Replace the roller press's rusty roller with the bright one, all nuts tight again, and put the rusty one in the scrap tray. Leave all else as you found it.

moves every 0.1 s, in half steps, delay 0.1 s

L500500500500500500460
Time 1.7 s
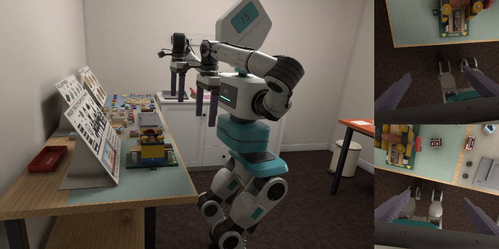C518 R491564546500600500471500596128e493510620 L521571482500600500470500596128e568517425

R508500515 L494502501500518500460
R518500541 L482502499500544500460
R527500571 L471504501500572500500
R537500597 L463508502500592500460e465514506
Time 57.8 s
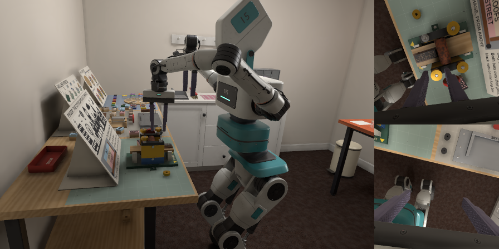C518 R506564583500600500471500596128e506521655 L474592504500600500400500493040e533511460

L500500500500510500500
L500500500500552500500e497508495
L500500500500594500500
L500500500500614500500
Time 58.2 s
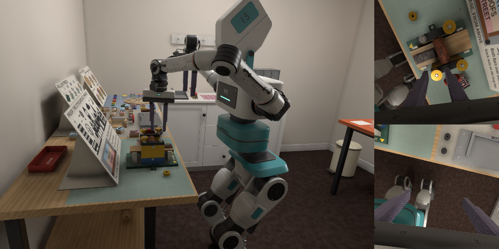C518 R506564583500600500471500596128e506521655 L474592504500600500402500520040e532513458

L500500500500618500500e490524486
L500500498498618500500
L500500500498618500500
L500502500500618500500e492522489
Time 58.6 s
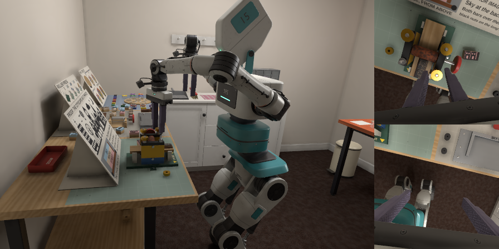C518 R506564583500600500471500596128e506521655 L474591504500600500444500583040e531517456

L500500500500618500500
L500500500500618500500e493520493
L500502500500618500500
L500500500500618500500e493520495
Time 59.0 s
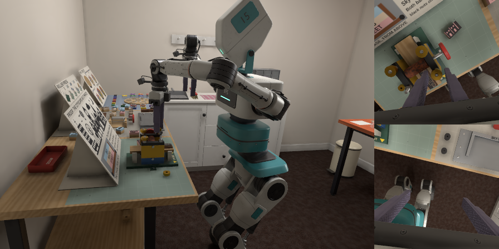C518 R506564583500600500471500596128e506521655 L474592504500600500530500595040e529523453

L500500500500618500500
L500500500500618500500e494516497
L500500500500618500500
L500500500500618500500
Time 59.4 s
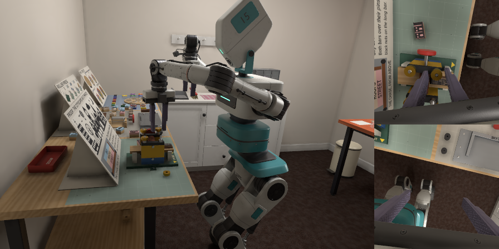C518 R506564583500600500471500596128e506521655 L474592504500600500593500536040e528527452

L500500500500618500500e494516497
L500500500500618502500
L500500500500618502500e496512497
L500500500500618500500
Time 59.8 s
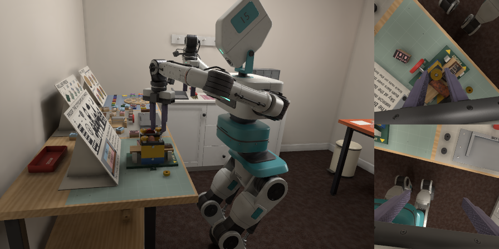C518 R506564583500600500471500596128e506520655 L474592504500600500586500450040e527531451

L500500500500618500500e496514499
L500502500500618500500
L500500500500620500500e496512499
L500500500500620500500
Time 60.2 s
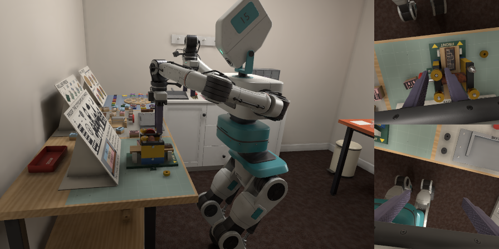C518 R506564583500600500471500596128e506521655 L474592504500600500503500400040e525535451

L500500500500610500460
L500502500500572500500e498504502
L500500500500530500500
L500498500500508500500
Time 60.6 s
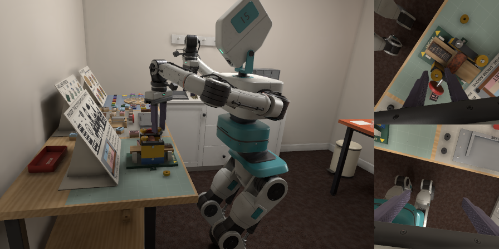C518 R506564583500600500471500596128e506521655 L474592504500600500441500419027e525536451

hold
hold
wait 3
L500498500500450500500
L500498500500400500500
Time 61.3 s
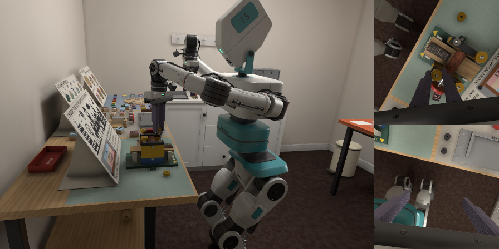C518 R506564583500600500471500596128e506521655 L474592504500600500443500418025e525536451

L500498500500384500500e504484501
L500498498500382500500
L498498498500382500500
L498498498500382500500e506482503
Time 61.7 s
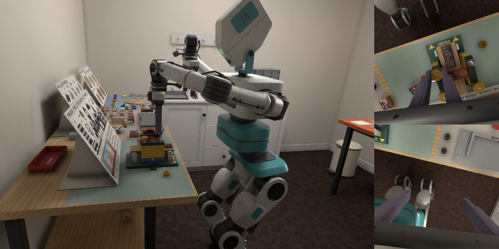C518 R506564583500600500471500596128e506520655 L474592504500600500516500401025e526534451

L498498498500382500500
L500498498500382500500
L500498498500382500500e506482501
L500498498500382500500
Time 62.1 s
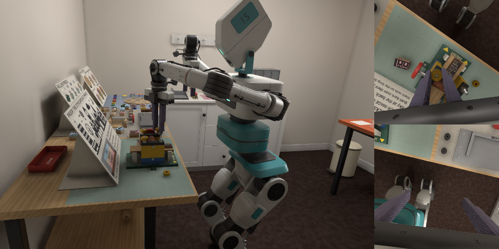C518 R506564583500600500471500596128e506521655 L474592505500600500587500451025e527531451

L500498498498382500500e505480505
L500498498500382500500
L500498498500382500500e507478505
L500498498498382500500
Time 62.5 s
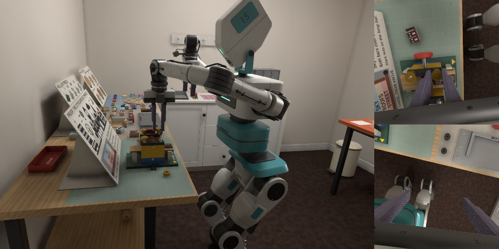C518 R506564583500600500471500596128e506521655 L474592505500600500593500537025e528527452

L500496498498382500500e507476509
L500496498500382498500
L500496498500382500500e509476508
L502494498500382500500
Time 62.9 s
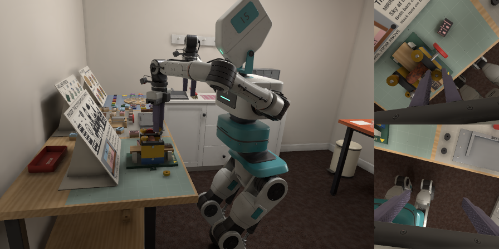C518 R506564583500600500471500596128e506521655 L473592504500600500518500598025e529521454

L502494498500382500500e508474511
L502494498500382500500
L502494500500382500500e510472516
L500494500500382500500
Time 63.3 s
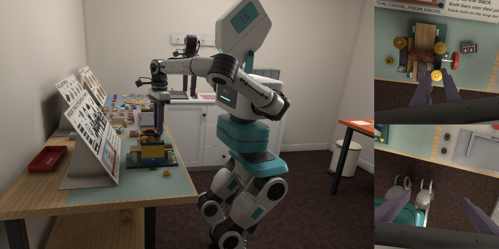C518 R506564583500600500471500596128e506521655 L474592504500600500443500582025e531518455

L500494500500382500500e511470518
L500494500500382500500
L500494500500382500500e513470520
L500494500500390500500
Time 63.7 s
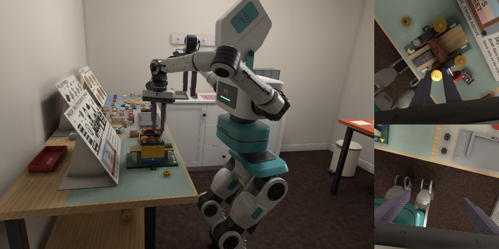C518 R506564583500600500471500596128e506520654 L474592504500600500400500507025e533512459

L502498500500432500500
L500500500500476500500
hold
hold
